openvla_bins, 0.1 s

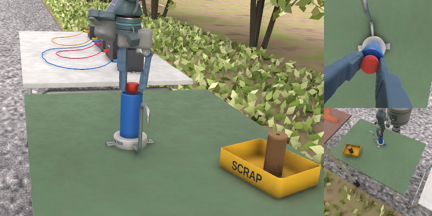R -91 -56 1135, -6 95 30, -100 -8 3, 31. Camera 1250, 6 -95 -30

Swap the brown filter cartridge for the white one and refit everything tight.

130 127 130 125 171 141 59
